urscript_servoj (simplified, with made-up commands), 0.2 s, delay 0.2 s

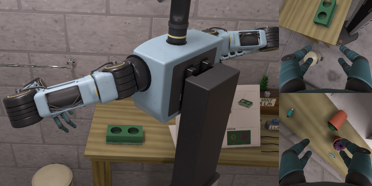R joints 82 128 -120 119 -105 57 80, 166 -521 127, 0 -1 -100, -8 100 -1, 78, tips 19 -47 131, 19 46 131, -19 47 131, -19 -47 131. L joints 69 68 -91 102 108 -62 -2, 413 223 172, -12 -48 -87, -90 42 -11, 70, tips 19 43 131, 19 -43 131, -19 -43 131, -19 43 131. Torso joints 877. Base. Camera -484 728 927, 59 -62 -52, -71 -71 4
right: servoj([1.4380, 2.2373, -2.0926, 2.0820, -1.8405, 0.9892, 1.3948])
right: rq_move(78)
right: set_thumb([0.019, -0.047, 0.131])
right: set_index([0.019, 0.046, 0.131])
right: set_middle([-0.019, 0.047, 0.131])
right: set_ring([-0.019, -0.047, 0.131])
left: servoj([1.2004, 1.1788, -1.5949, 1.7819, 1.8863, -1.0876, -0.0398])
left: rq_move(96)
left: set_thumb([0.019, 0.043, 0.131])
left: set_index([0.019, -0.043, 0.131])
left: set_middle([-0.019, -0.043, 0.131])
left: set_ring([-0.019, 0.043, 0.131])
set_torso([0.877])
set_base([0.000, 0.000, 0.0000])

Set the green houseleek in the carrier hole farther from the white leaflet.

right: servoj([1.4091, 2.1519, -2.1481, 2.1992, -1.9648, 0.9518, 1.4190])
right: rq_move(77)
right: set_thumb([0.019, -0.048, 0.131])
right: set_index([0.019, 0.047, 0.131])
left: rq_move(95)
set_base([0.000, 0.000, 0.0002])
